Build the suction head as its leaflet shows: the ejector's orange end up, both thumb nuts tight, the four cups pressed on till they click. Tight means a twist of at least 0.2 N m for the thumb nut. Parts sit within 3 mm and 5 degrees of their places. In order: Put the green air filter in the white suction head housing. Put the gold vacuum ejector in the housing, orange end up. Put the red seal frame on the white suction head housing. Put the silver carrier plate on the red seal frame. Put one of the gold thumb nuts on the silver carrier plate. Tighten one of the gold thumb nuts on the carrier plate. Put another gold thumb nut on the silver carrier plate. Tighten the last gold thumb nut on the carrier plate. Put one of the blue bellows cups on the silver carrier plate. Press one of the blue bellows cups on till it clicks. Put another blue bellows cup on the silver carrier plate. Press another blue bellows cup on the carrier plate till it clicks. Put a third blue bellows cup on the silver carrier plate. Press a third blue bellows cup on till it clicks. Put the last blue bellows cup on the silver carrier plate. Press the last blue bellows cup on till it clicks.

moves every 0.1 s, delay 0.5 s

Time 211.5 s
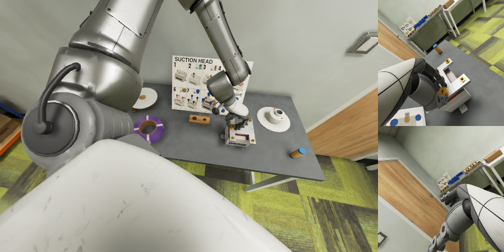C557 R642572220535517592594493466104t509490633i525612635m507613635r489613631e617492154 L551624331500600501404500527016t516466634i526434635m506434635r488453560e486501357 E538557

Lt500501500i500499500m500499500
L500499501499495500500
L500499500500483500500t500500499i500498500m500499500
L499499499500469500500t500502500i500497500m500497500
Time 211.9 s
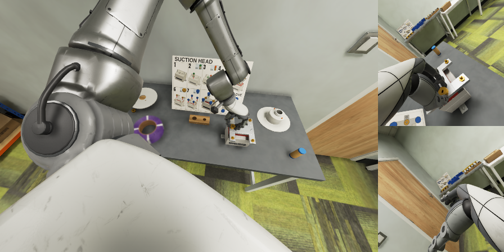C557 R642572220535517592594493466104t509490633i525612635m507613635r489613631e617492154 L551624332500600501404500527016t516466634i526433635m506433635r488453560e486501357 E538557

L498500499500458500500t499504500i500494500m500493500r500501503e474543523
L498499500500451499500t499505500r501503506e491542517
L498499500500449499500r501503507
L499500499500449499500t500501500r500502507e531528499
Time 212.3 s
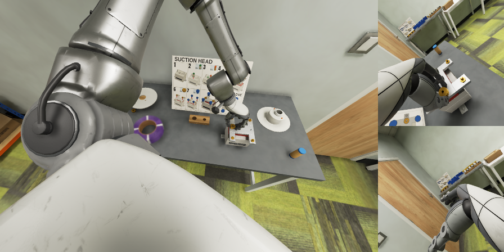C557 R642572220535517592594493466104t509490633i525612635m507613635r489613631e617492154 L551624332500600500403500523020t515469634i526432635m506432635r488453560e485501357 E538557

L500500498500449500500t500499500
L500500499501449500500r500500503
L499500499501449500500
L498500499501449500500r500500501
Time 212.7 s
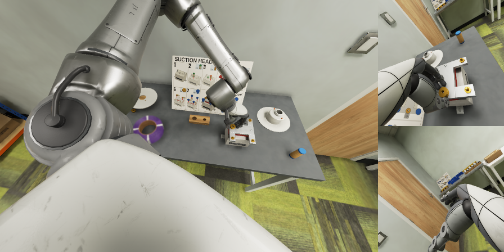C557 R642572220535517592594493466104t509490633i525612635m507613635r489613631e617492154 L551624331500600500406500466030t515473634i526427635m506427635r489455563e477516365 E538557

L498500499500449501500r500500501
L499501499500449501500e528515488
L499501499500449501500e530501484
L499499499500449501500e525496485
